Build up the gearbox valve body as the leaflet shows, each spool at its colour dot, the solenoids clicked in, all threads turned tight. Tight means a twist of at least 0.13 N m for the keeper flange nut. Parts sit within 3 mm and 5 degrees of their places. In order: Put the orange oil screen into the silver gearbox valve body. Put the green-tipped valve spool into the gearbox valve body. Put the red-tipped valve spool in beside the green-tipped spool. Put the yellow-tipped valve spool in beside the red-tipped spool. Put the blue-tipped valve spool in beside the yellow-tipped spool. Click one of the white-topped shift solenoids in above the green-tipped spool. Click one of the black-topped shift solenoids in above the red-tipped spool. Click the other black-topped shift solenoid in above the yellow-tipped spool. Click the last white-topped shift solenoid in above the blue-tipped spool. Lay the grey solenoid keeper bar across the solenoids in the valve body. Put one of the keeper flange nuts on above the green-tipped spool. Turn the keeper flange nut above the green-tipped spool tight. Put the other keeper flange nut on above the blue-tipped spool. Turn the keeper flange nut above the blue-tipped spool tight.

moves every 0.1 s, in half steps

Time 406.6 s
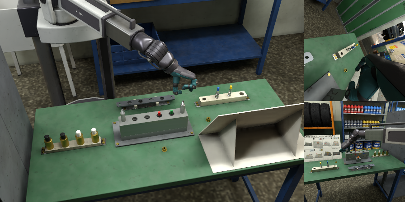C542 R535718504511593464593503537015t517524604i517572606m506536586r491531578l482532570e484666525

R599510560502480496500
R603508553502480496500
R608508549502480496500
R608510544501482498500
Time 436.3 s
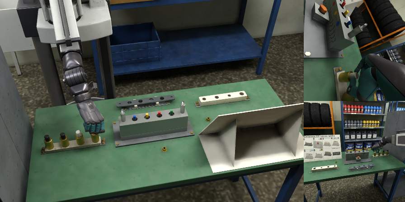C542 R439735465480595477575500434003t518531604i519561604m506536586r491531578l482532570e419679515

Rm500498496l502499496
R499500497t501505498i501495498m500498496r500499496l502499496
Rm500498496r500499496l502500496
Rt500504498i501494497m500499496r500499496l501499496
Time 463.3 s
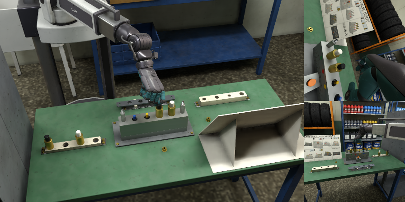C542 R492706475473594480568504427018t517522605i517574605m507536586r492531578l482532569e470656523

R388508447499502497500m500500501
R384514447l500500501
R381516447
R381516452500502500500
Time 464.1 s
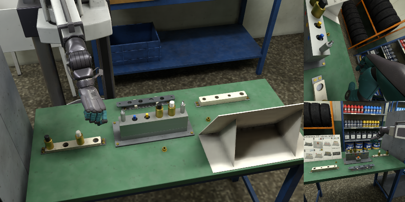C542 R440713457476595480567501426018t517522605i517574605m507536586r492531578l482532570e427661509

R371516492500502500500
R371516497500502500500
R370520498500502500500
R372524499500502500500
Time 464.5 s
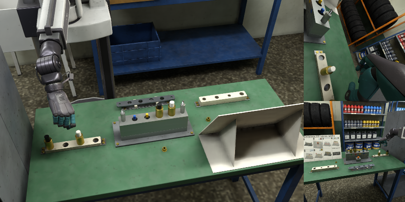C542 R412717457477595480567500426018t517522605i517574605m507536586r492531578l482532570e404664510

R386536499500502500500
R404552498
R436554498
R467546499
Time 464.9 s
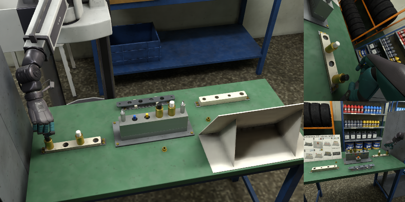C542 R394727457478595480566499425018t517522605i517574605m507536586r492531578l482532570e387672509

R489532499
hold
hold
hold
hold
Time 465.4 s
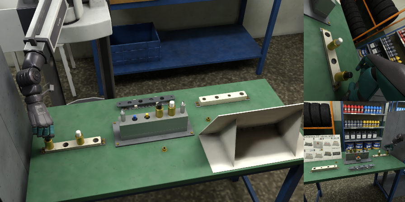C542 R394730457477595480566500425018t517522605i517574605m507536586r492531578l482532570e386675509

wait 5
R501502498
hold
hold
hold
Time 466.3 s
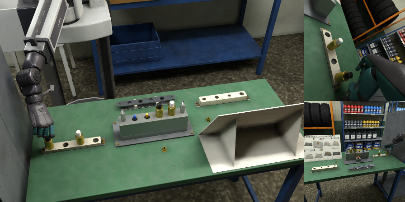C542 R394730457477595480566500425018t517522605i517574605m507536586r492531578l482532570e386675509

R503508499t500503499i500497500
R505514498t501505499i501495500
R505520498
R503522499t501504500i501495500
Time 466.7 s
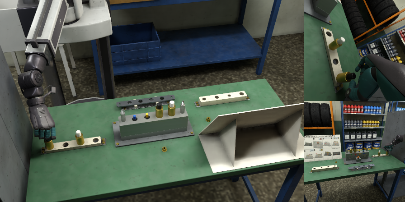C542 R395733457477595480566500425011t517526604i518570605m507536586r492531578l482532570e387677509

R501518498i500495500
R501512498
R501506498t500502500i500495500
Rt500503500i501495499
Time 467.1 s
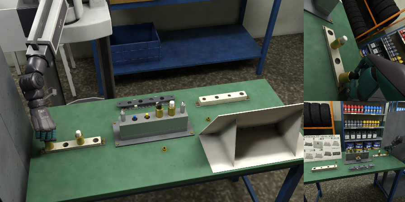C542 R395735457477595480566500425006t518529604i518564605m507536586r492531578l482532570e387680509

Rt500503500i501495499
R498500499t500503500i501495499
Rt500503500i500500499
Rt500501499i500498499
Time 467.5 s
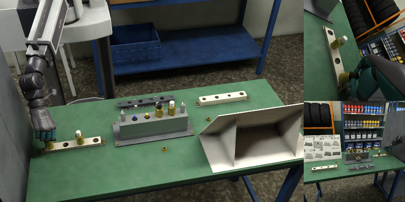C542 R395735457477595480566500425002t518532604i519562605m507536586r492531578l482532570e387680509

Rt500503498i500496498m500499497r500499497l501499497
Ri501494497m500498496r500499496l502499496
Rt500505498i501493497m500498496r500499496
Rm500498496r500499496l502500496
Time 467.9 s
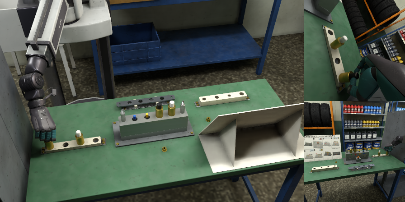C542 R395735457477595480566500425000t518533604i518561604m507534582r492530575l483531566e387680509

Rm500498496r500499496l501499496
Rm500499496r500499496l501499496
Rm500499496r500499496l501499496
Rm500499496r500499496l501500497
Rm500499496r500499496l501500497
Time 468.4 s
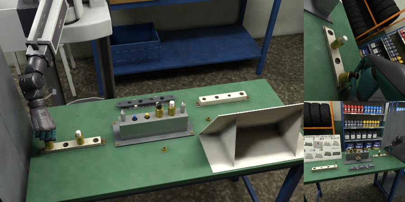C542 R395735457477595480566500425000t518533604i518561605m507532577r492529570l484530560e387680509

R499488497m500499496r500499496l500500498
R501472498
R507448499m500500497r500500497l500501499
R518428500
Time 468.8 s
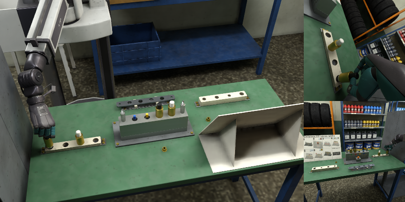C542 R396729457477595480566500425000t518533604i518561605m507531573r492528566l483530558e388675509

R544414498500496500500
R573414495501492498500m500501498r500501498
R600430493501490498500
R615448494500490500500
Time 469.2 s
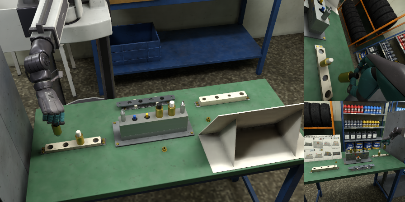C542 R410712456478595479570500428000t518533604i518561605m507532570r492528565l483531557e398661509

R622460495500488500500
R625466497501486498500
R626468504501484498500
R621470513499484497500
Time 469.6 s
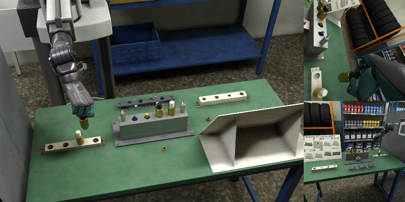C542 R438704456479595477576501436000t518533604i518561605m507533570r493529565l483531557e419654507

R619468523499486497500
R619468532501486498500
R617468540501484498500
R613468547501484498500
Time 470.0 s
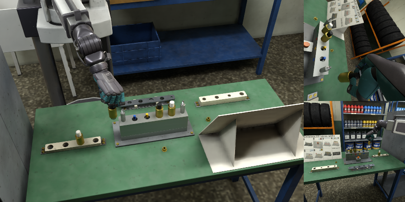C542 R464697463482595475583501444000t518533604i518561605m507533570r493529565l483531557e437648511

R614478554501486498500
R609494554499488497500
R588528543502490496500
R561556529502494496500
